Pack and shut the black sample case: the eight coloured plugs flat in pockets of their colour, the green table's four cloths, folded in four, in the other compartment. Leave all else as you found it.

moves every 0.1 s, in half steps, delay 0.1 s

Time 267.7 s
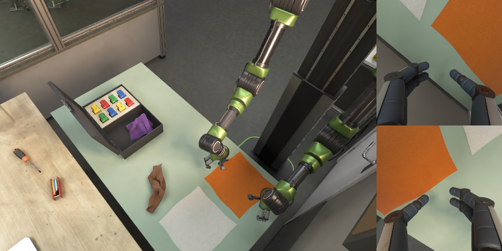C557 R543793384491600499403491478040t500471646i512528647m488528647e578710448 L592795327499598482524518595040t500529645i512472646m488472647e651713376

R542522500502466496500 L488518549510548497500
R542522500501466495500 L489518551511548496500
R540520501501466495500 L492516552513546494500
R542520503502468492500 L493516554513546494500
R543520505502468492500 L496516556514546496500
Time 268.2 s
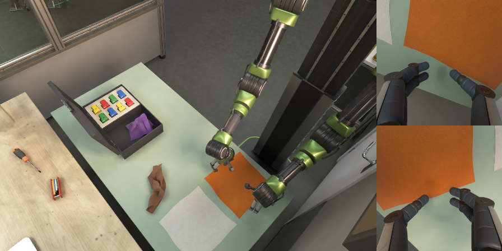C557 R551798383495600499411495455040t500471646i512528647m488528647e580710445 L590799337498599490555510583040t500529645i512472646m488472647e646711377

R544520506502468492500 L498514555516544495500
R536516506503472493500 L500510547513538494500
R530512507501476495500 L501506537511530496500
L503504524
L501502513504510500500
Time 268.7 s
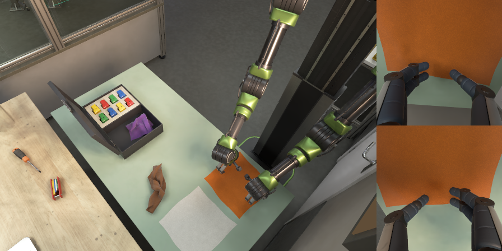C557 R559802384500600500422500437040t500471646i512528647m488528647e582709442 L589802347500600500576500565040t500529645i512472646m488472647e642710379

L501500506
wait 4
R503498501
L503498501
hold
R501498502
hold
hold
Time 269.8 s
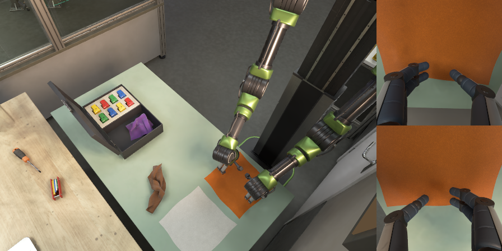C557 R559802384500600499423500437040t500471646i512528647m488528647e582709442 L589802347500600501577500563040t500529645i512472646m488472647e642710379

R502508503 L502508503
R503516505 L505518504
R503520505 L505522504
R502518503 L502518503
R501514502 L501512502
R503510501 L501508502
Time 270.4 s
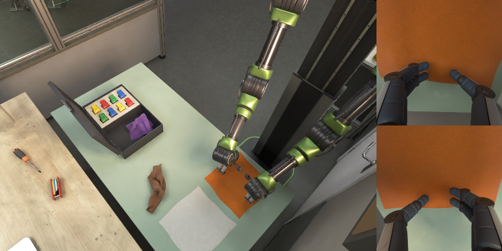C557 R559805384500600500423500437040t500471646i512528647m488528647e581708441 L590805347500600501577500563040t500529645i512472646m488472647e641709378

hold
hold
R502502503 Lm500499500
hold
hold
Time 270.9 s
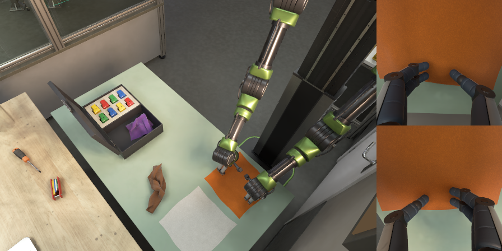C557 R559806384500600499423500437040t500471646i512528646m488528646e581707440 L590806347499600500577500563040t500529645i512472646m488473646e640709377

Rt500502500i500499500m500499500 Lm500501500
Rt500506498i500496499m500496499 Lt500496500i500503500m500503500
Rt500507498i500495499m500495499 Lt500494499i500505499m500505499
Rt500506498i500495499 Lt500494499
Rt500504500i500496500m500496500 Lt500495499i500505499m500504499
Rt500503500 Lt500496500m500504500
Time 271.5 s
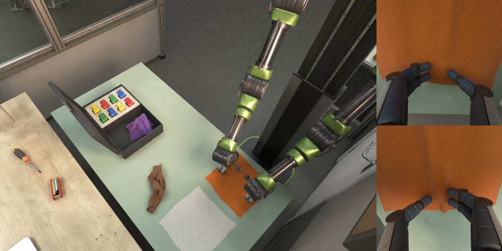C557 R559806384500600499423500437029t500478644i512523645m488523645e581707440 L590806347500600500577500563030t500524644i512476645m488477645e640709377

Rt500503500i500497500m500497500 Lt500497500i500503500
R502498503t500503500i500497500m500497500 Lt500497500i500503500m500503500
Ri500497500m500497500 Lt500497500i500503500m500503500
Rt500503500i500497500m500497500 Li500503500m500503500
Ri500497500m500497500 Lt500498500i500503500m500503500
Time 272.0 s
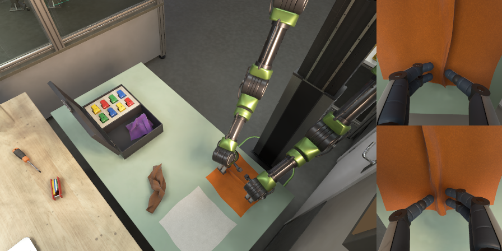C557 R559806384500600499423500437021t500482644i512519645m488519645e581707440 L590806347500600500577500563021t500519644i512481645m488481645e640709377

Rt500503500 Lt500498500
Ri500497500m500497500 Lt500498500i500502500m500502500
Rt500502500 Lt500498500i500502500m500502500
Rt500502500i500497500m500497500 L501498502t500498500i500502500m500502500
Rt500503500 Lt500498500i500502500m500502500
Ri500498500m500498500 Lt500498500i500502500m500502500
Rt500503500i500498500m500498500 Lt500498500i500502500m500502500
Ri500497500m500497500 Li500502500m500502500
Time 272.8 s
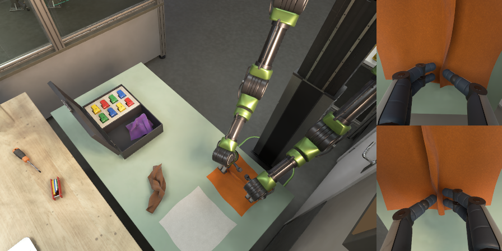C557 R559806384500600499423500437009t500487644i512514645m488514645e581707440 L590806347500600501577500563011t500514644i512486645m488486645e640709377

Lt500498500i500502500m500502500
Rt500502499i500497499m500497499 Li500502500m500502500
Rt500502499 Lt500498500i500502500m500502500
R501496502i500498500m500498500 Li500502500m500502500
Lt500498500i500502500m500502500
Rt500501500 Li500502500m500502500
Ri500499500m500499500 Lt500498500i500502500m500502500
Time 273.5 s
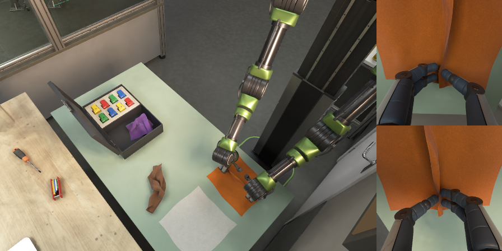C557 R559806384500600499423500437002t500491643i512510645m488510645e581707440 L590806347500600501577500563005t500511644i512489645m488490645e640709377

Rt500501500 Li500502500m500502500
Rt500501500i500499500m500499500 Lt500498500m500502500
Rm500499500 Li500502500m500502500
Rt500501500i500499500 Lt500497499m500502500
Rt500502500m500498500 Li500502500
Ri500499500 Lt500497499m500502499
Ri500498500 Li500502499
Rm500498499
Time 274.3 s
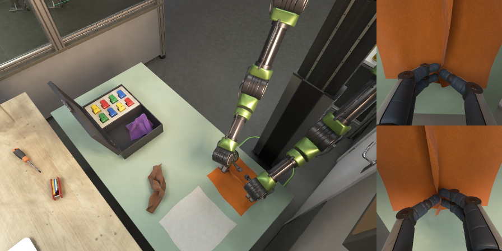C557 R559806384500600499423500437000t500492643i512509645m488508646e581707440 L590806347500600501577500563000t500509644i512492646m488492645e640709377

Rt500502499 Lm500502500
Ri500498499
R501494502t500502500 L501492502498500501500
R502486503498500504500 L501484502495500503500i500501500
R502472503494500509500t500501500 L504472502492500507500t500499500
R505460504489500513500m500498500 L504460502488500512500
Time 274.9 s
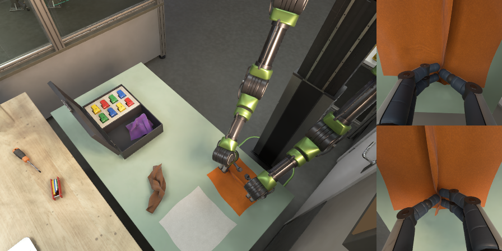C557 R559805384499600499423499437000t500493644i512508646m488508645e581708440 L590805347499600499577501563000t500508644i512493645m488493645e641710378

R502450503485500518500 L504450502485500518500
R500448500483500522500 L498446501483500522500
R495448496481500523500 L496446498481500523500
R490448492479500524500 L491448494479500524500
R488450491479500524500 L487450489479500524500
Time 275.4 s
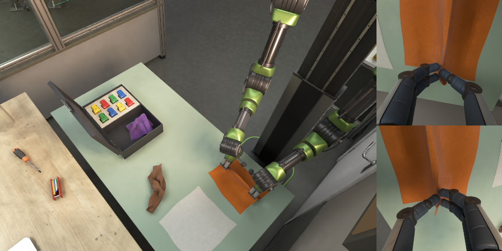C557 R559795384486598489424482438000t500492644i512508645m488508646e589715453 L589795347486598489576518562000t500508644i512493645m488493645e653716386

R485450490481500523500 L484452489481500523500
R484452489483500522500 L483452487483500522500
R482452485482500520500 L483454487482500520500
R481456484484500519500 L481454484484500519500
R478458483484500519500 L480456482484500519500
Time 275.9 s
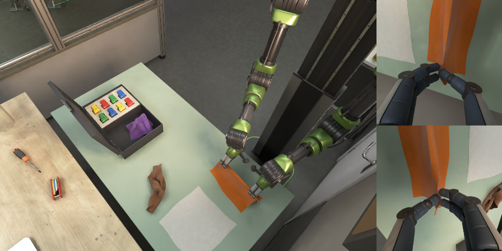C557 R555785381471593476428463441000t500492644i512508645m488508646e594718461 L585786344471593476572537559000t500508644i512493645m488493645e662719392

R477460481485500518500 L476458479485500518500
R473460479487500517500 L475462478484500517500
R476464479488500514500 L477466481488500514500
R481472484489500513500 L479472485488500512500
R487480489 L487480489494500509500
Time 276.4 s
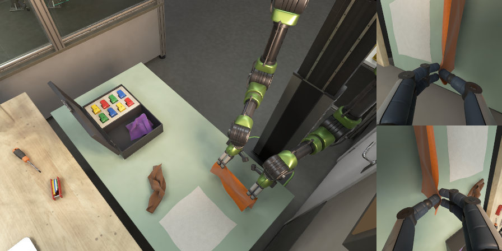C557 R549777376460585467434448446000t500492644i512508645m488508646e595719464 L580777339460585467566552554000t500508644i512493645m488493645e664719393

hold
L499494498
R501498502498500501500
R501498502
hold
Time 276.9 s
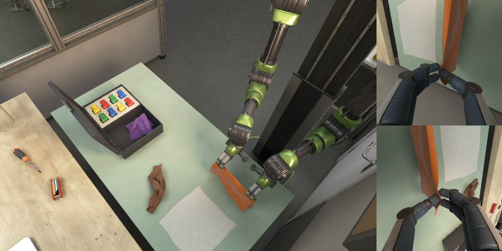C557 R548776375458584465435446447000t500492644i512508645m488508646e595719464 L578776338458584466565554553000t500508644i512493645m488493645e664719393

hold
hold
hold
hold
hold
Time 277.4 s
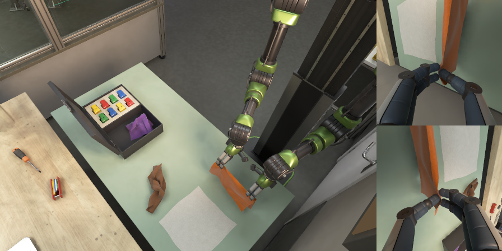C557 R548776375458584465435445447000t500492644i512508645m488508646e595719464 L578776338458584466565554553000t500508644i512493645m488493645e664719393

hold
hold
hold
R505506504498500501500 L505506504497500502500
R510514508498500504500 L510512508496500505500
R518524517494500506500 L519522516494500506500
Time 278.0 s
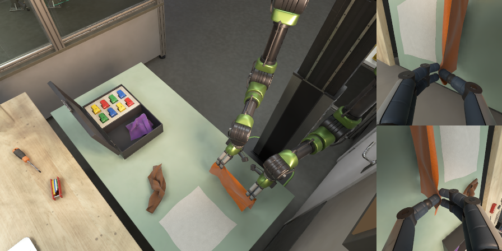C557 R548776375458584465435445447000t500492644i512508645m488508646e595719464 L578776338458584466565554553000t500508644i512493645m488493645e664719393

R525528522494500509500 L525528522494500509500
R531528528494500509500 L531530528494500509500
R535528530494500509500 L535528530494500509500
R537524531492500507500 L537524531494500509500
R537522531494500506500 L539522533494500506500
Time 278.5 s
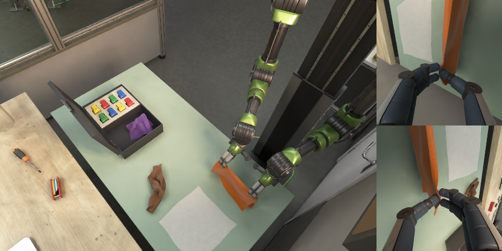C557 R553781379454580462438440449000t500492644i512508645m488508646e599720471 L583781342454580462562560551000t500508644i512493645m488493645e672721398

R537522531494500506500 L537522531494500506500
R537524531494500506500 L536524532494500506500
R535526530494500506500 L535526530494500506500
R535530530496498505500 L535528530496500505500
R534532529496500505500 L534530529496500505500
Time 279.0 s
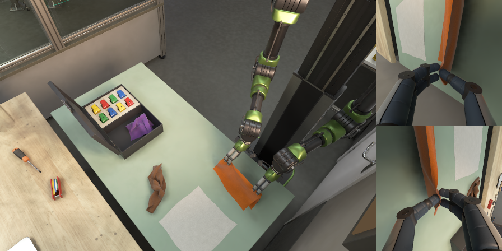C557 R560786385450576459441436452000t500492644i512508645m488508646e603721481 L590786348450576459559564548000t500508644i512493645m488493645e682721404

R533532527496500505500 L534532529496500505500
R533534527496500505500 L533534527497500507500
R533532527496500505500 L534534529496500505500
R534534529496500505500 L534534529496500505500
R534532529496500505500 L534532529496500505500
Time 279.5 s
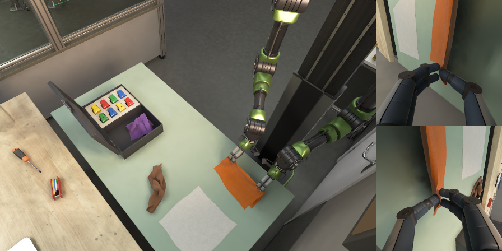C557 R567793390448574457443432453000t500492644i512508645m488508646e605721488 L597793353448574457557568547000t500508644i512493645m488493645e690720409

R532532530 L533532527
R533532527497498502500 L533530527498500504500
R534530529 L534530529
R535528530498498501500 L534528529
R535524530498500501500 L537524531
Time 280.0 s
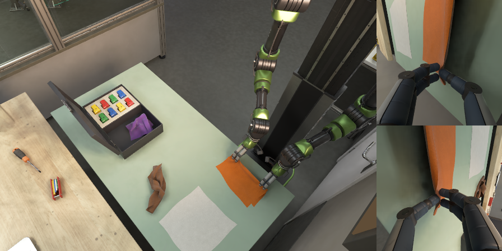C557 R573800395446571455445430455000t500492644i512508645m488507646e605721493 L603799359446571455555570545000t500508644i512493645m488493645e697719411

R536520532 L537520531
R534514529 L534514529
R528508523 L526508524
L517504513
L509502506
